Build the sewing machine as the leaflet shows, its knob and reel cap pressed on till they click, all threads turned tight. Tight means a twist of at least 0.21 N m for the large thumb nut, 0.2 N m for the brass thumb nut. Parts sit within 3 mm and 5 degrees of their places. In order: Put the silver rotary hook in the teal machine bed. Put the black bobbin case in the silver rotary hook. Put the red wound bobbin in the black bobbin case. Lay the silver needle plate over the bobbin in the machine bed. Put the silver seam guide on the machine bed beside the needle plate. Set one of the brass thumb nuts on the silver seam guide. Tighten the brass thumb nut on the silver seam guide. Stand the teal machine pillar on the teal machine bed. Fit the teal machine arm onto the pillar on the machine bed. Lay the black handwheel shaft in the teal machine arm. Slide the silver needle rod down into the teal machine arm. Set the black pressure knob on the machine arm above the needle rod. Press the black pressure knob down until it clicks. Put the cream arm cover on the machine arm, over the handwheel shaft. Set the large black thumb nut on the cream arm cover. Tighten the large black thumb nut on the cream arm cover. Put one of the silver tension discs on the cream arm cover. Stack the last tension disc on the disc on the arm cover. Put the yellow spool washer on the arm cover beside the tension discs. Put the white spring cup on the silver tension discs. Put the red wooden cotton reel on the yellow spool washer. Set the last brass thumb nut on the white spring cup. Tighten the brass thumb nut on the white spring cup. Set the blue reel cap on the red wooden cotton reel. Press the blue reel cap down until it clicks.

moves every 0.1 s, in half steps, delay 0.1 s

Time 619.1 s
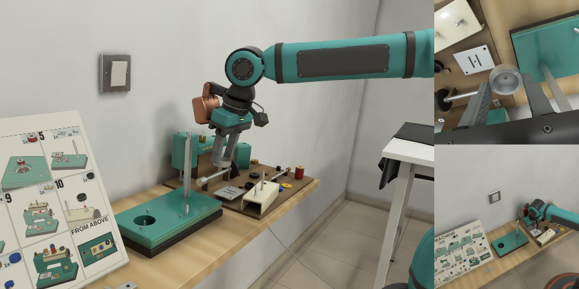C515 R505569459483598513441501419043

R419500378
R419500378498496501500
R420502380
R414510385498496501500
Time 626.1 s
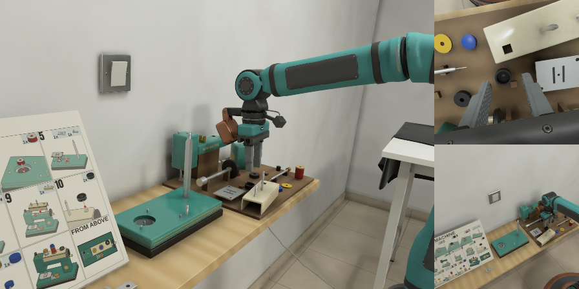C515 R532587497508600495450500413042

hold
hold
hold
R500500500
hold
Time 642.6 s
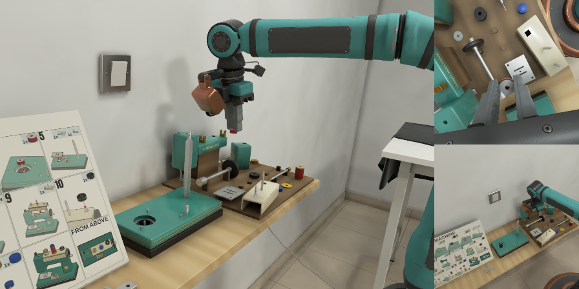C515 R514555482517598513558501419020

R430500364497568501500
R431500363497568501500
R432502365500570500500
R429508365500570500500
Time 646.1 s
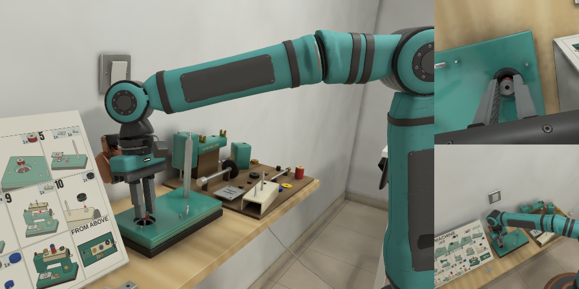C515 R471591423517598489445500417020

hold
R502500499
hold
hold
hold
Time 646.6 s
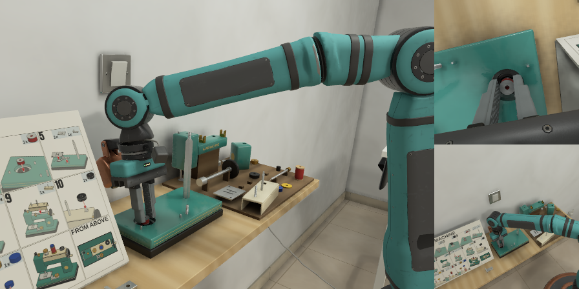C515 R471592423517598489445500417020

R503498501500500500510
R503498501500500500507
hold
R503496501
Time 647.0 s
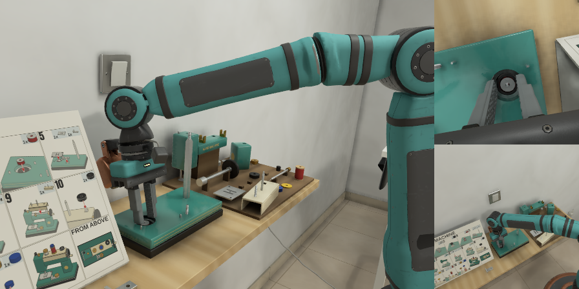C515 R471592423517598489445500417027

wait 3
R503480501
R506460498
R516430492501500502500
R529406486502500503540
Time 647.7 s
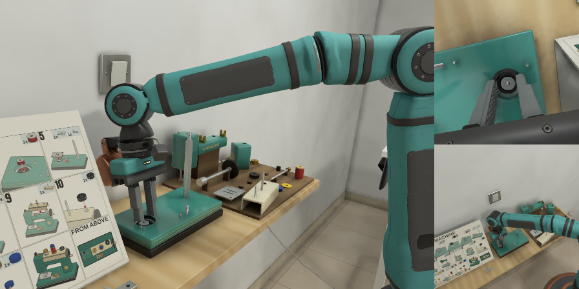C515 R471590423517598489445500417027

R546390489503500505540
R563386501504500507540
R579404532504500507534
R591430562504500507500
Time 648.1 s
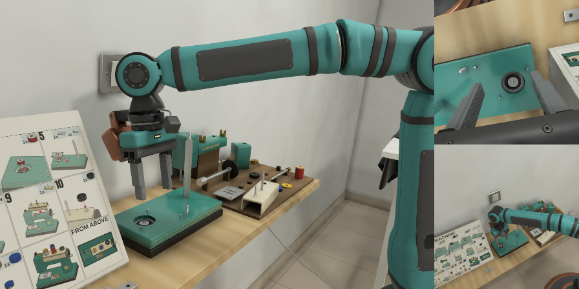C515 R478572422514599491445500417082

R596456587504500507500
R598476601504500507500
R596488609506500508500
R596494612506500508500
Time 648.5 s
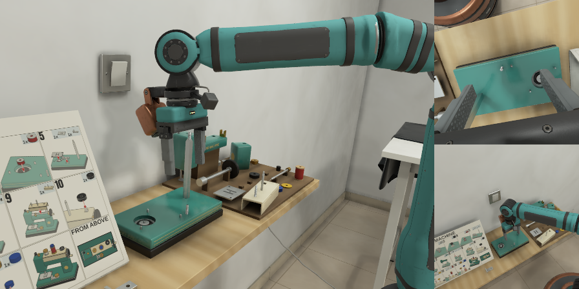C515 R494565436510599493445500417088

R594498613506500508500
R594502613506500506500
R589510616506500506500
R582524616507500507500
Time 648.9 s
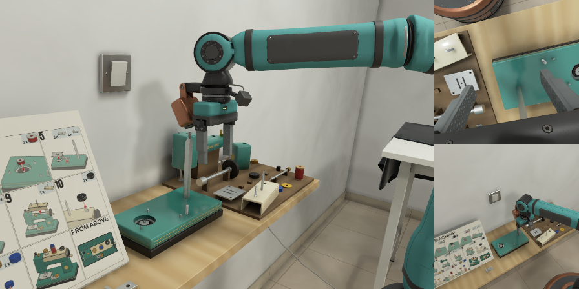C515 R509565454506600495444499417088

R566550613507500507500
R546574604507500507500
R521594585506500506500
R501602567505500504500
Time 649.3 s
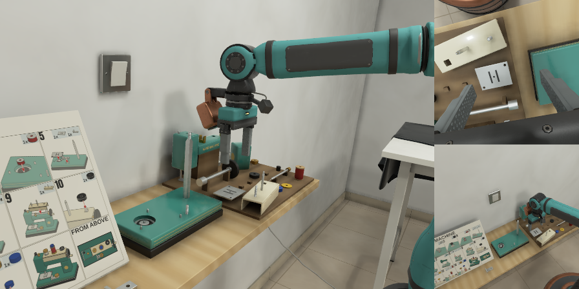C515 R518571470502600498444499417088

R488592544
R485570527
R489542512
R496520505501500502500
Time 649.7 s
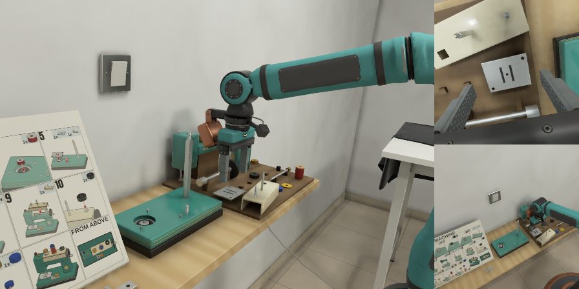C515 R517588479501600499444500417088

hold
hold
hold
hold
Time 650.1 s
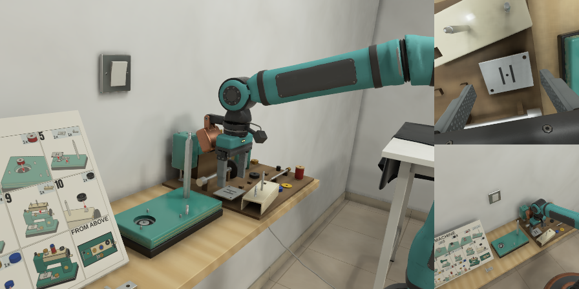C515 R517589479500600500444500417088

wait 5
R501498497
hold
hold
hold
R500508500
R500520500
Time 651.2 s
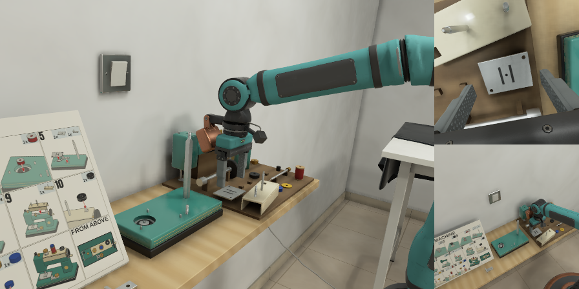C515 R516589479500600500444500417088

R500534500
R502540499
R502538499
R502528499
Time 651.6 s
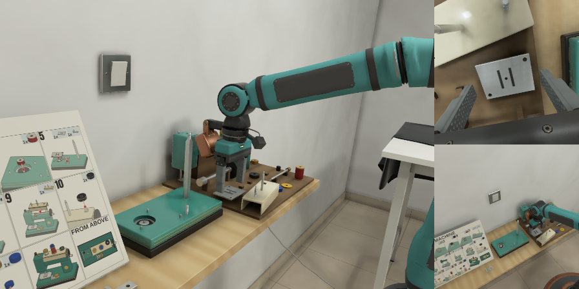C515 R516595479500600500444500417088

R502516499
hold
hold
hold
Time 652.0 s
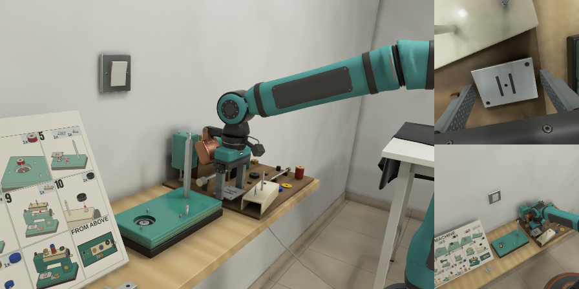C515 R516598479500600500444500417088

hold
R503498501500500500480
hold
hold
hold
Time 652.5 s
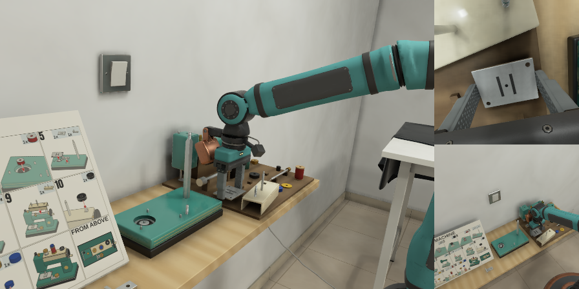C515 R516598479500600500444500417076

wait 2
R502482499500500500490
R502464499
R505440497
R510420493
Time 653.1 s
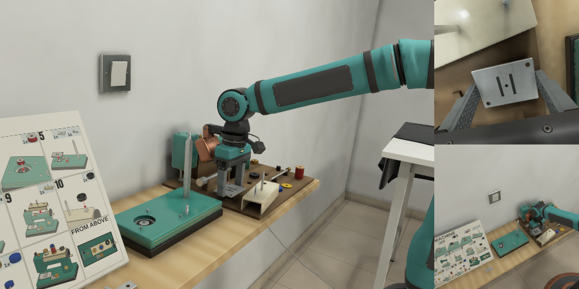C515 R516595479500600500444500417075

R520398487
R527380479
R524372464
R513376451
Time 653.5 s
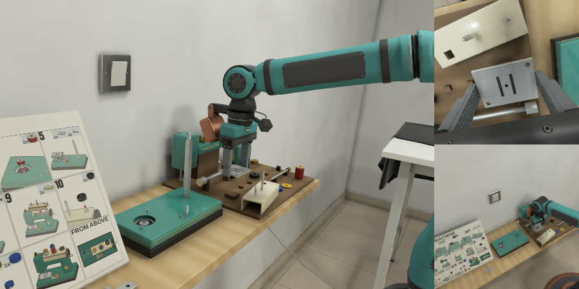C515 R519579477500600500444500417075

R487396427
R462420410
R440448396
R424468390
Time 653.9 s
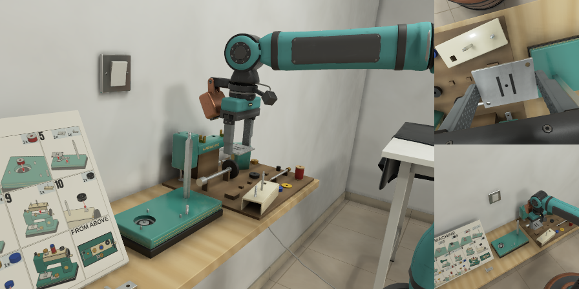C515 R517563466500600500444500417075

R417486387
R413494388
R409502390
R409510392
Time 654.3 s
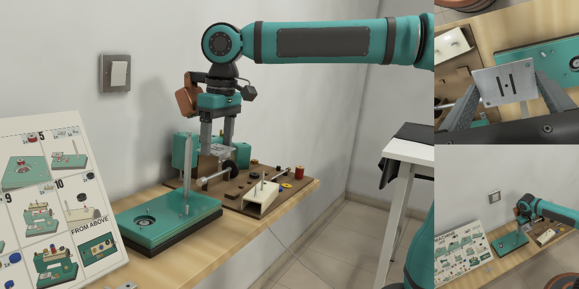C515 R501560446500600500444501417075

R405524398
R404540408
R406560421
R409578436
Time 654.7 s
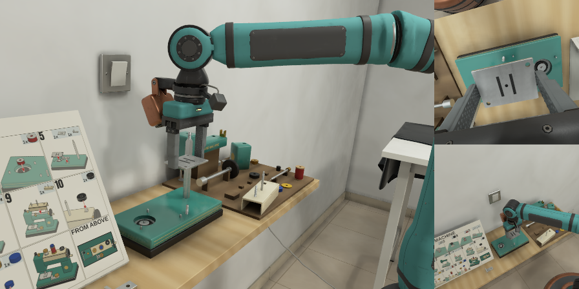C515 R486566430500600500444500417075

R418590453
R427592470
R444580485
R461562492
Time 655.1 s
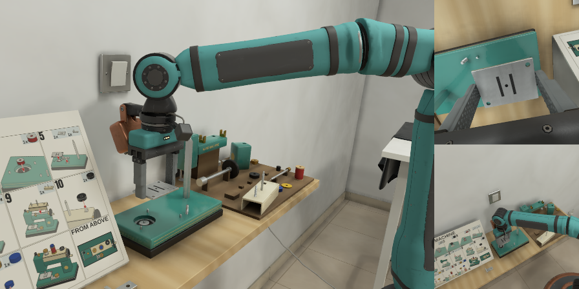C515 R473580424501600500444500417075

R481538496
hold
hold
hold
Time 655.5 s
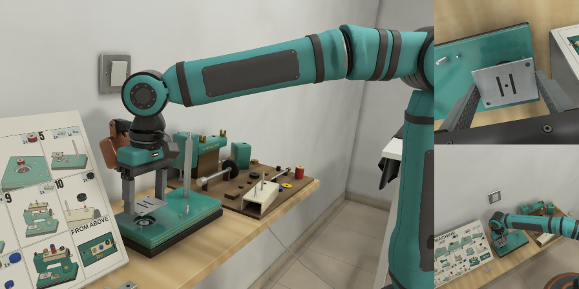C515 R470585423500600500444500417075

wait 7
R503496501
hold
hold
R503510501
R501522502
R501532502
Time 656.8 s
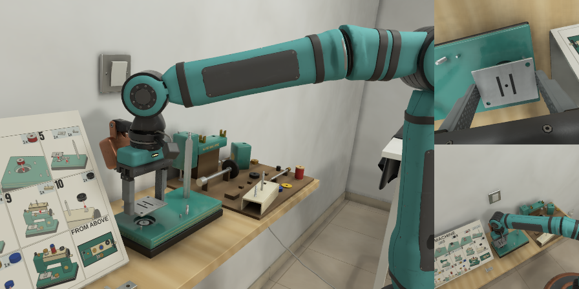C515 R470585423500600500444500417075

R503530501
R503526501
R503520501
hold
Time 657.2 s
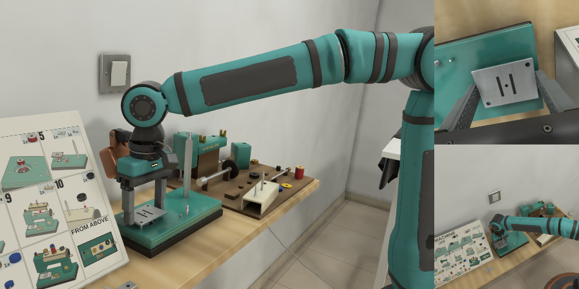C515 R470591424500600500444500417075

R503504501
hold
hold
hold
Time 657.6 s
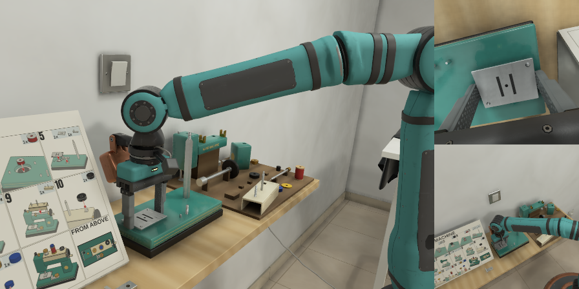C515 R470593424500600500444500417075

R503498501500500500510
R503498501500500500507
hold
hold
hold
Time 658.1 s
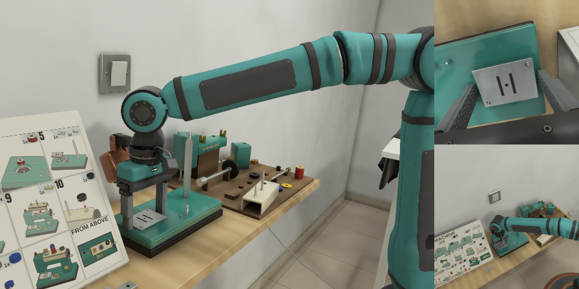C515 R470593424500600500444500417082

hold
R503480498500502500500
R508464494500506500500
R527456482500524500500
R542462466500544500460
R546476447500564500460
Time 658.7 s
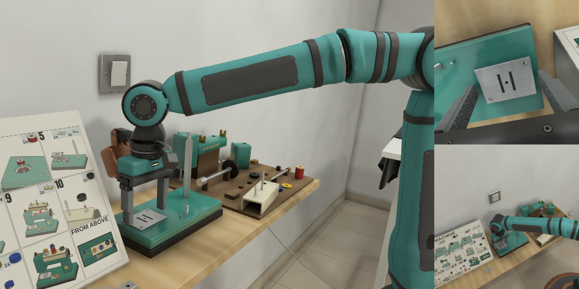C515 R472588422500600500439500421081

R538488434500574500462
R525498423500580500500
R518504420500582500500
R512506416500582500500
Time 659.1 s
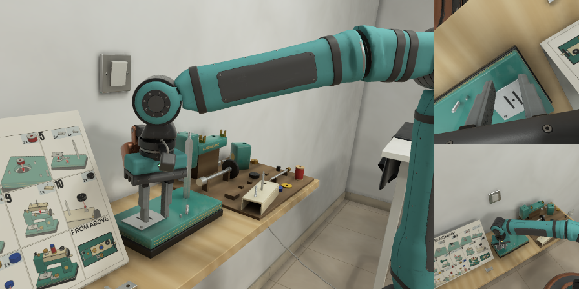C515 R478587411500600500412500452032

R509508416500582500500
R504508417500582500500
R501510418500582500500
R497512417500582500500
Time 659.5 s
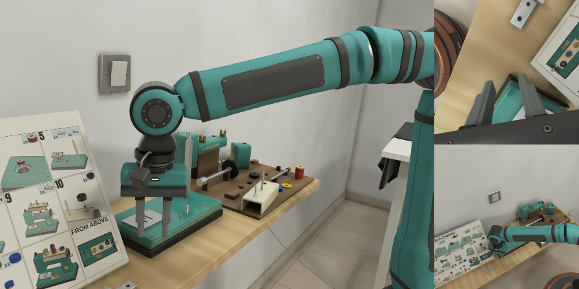C515 R479588399500600500400500491032

R492514420498582500500
R483516424498580500500
R474518432498572501500
R465518449500554500500
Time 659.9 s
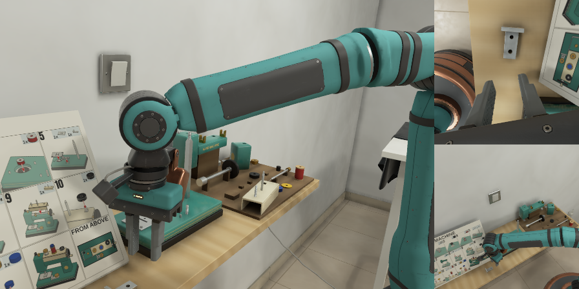C515 R477591385500600500409500541032

R463518467500536500500
R474510485
R487504495
hold
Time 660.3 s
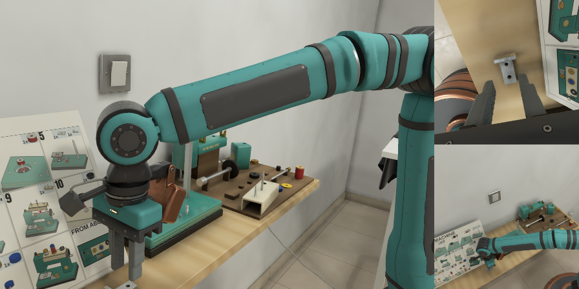C515 R471594380500600500419500559032

hold
hold
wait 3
R503508500
R503520500
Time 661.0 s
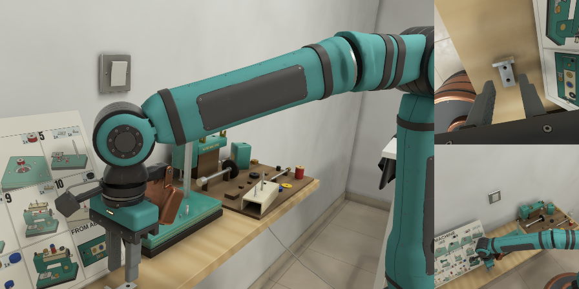C515 R471594379500600500419500559032

R502532499
R502538499
R503534500
R503528500
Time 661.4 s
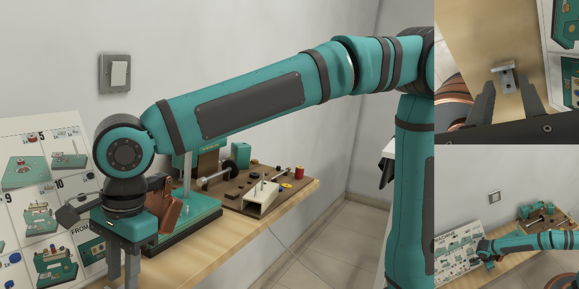C515 R471599379500600500419500559032

hold
R503506500
hold
hold
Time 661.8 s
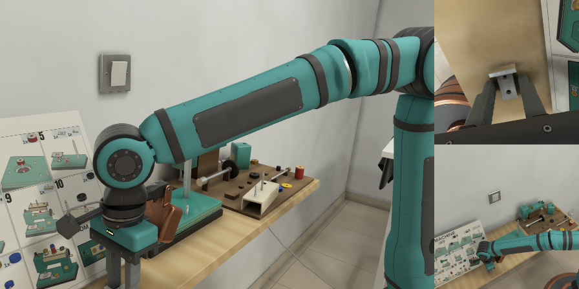C515 R471603379500600500419500559032

hold
R501498502500500500479
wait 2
R502496499
hold
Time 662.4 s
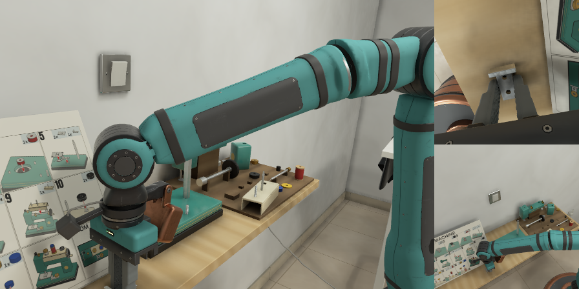C515 R471603380500600500419500559020

hold
hold
R504480502
R506464508500498500500
R514446532
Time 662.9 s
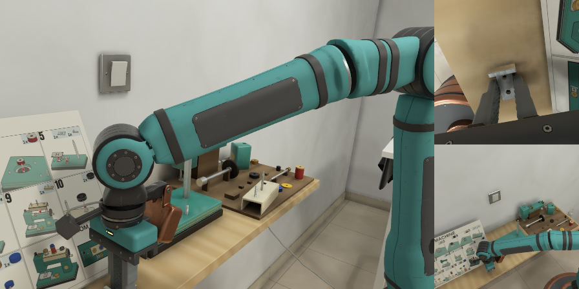C515 R470602379500600500419500559020

R525438561
R535436593
R545440613500498500500
R547448624
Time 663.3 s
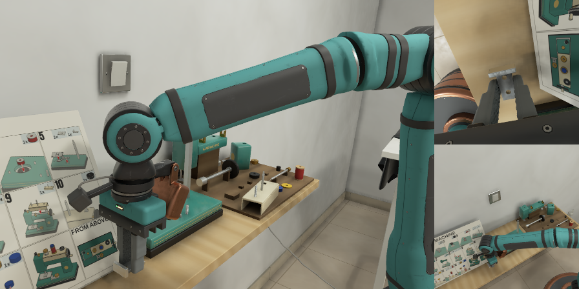C515 R473593387500600500419500558020

R549452627501496502500
R550456629
R551458631501496502500
R549462627
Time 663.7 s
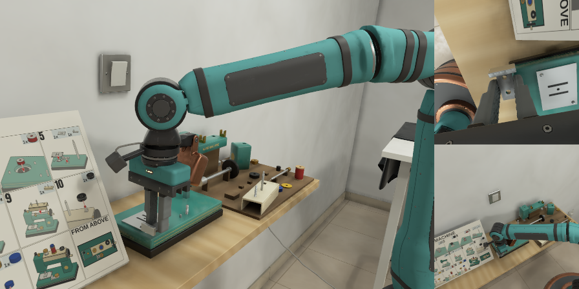C515 R482585410500600499418500557020

R545468617502498499500
R537482596502498499500
R528492570
R518500541
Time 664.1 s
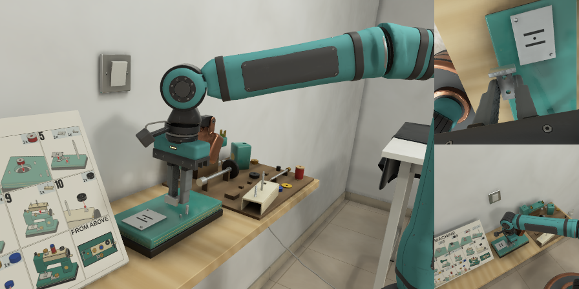C515 R488580428500600499417500556020

R509500520
hold
hold
hold
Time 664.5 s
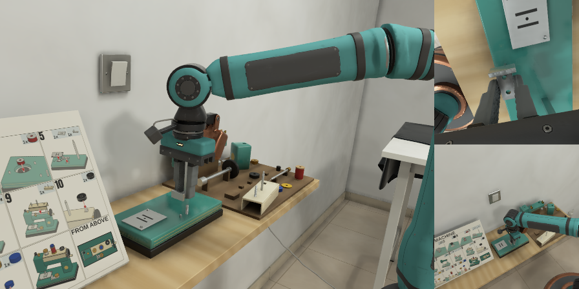C515 R490581432500600500417500556020

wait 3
R504510499
R506522501
R506530501
R504530502
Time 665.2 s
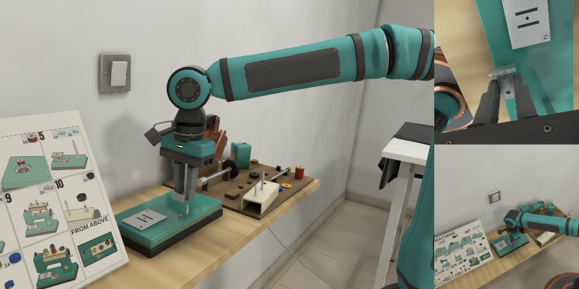C515 R490583432500600500417500556020

R503524501
R503520501
R503522501
R502524499
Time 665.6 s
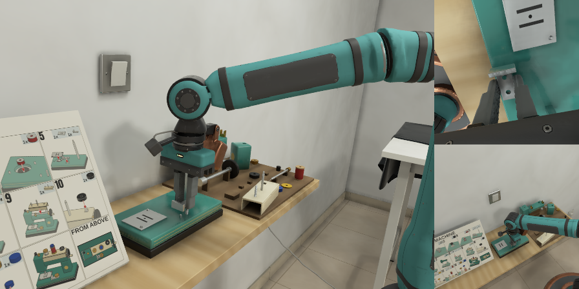C515 R490588432500600500417500556020

R502524499
R502520499
R503514501
hold
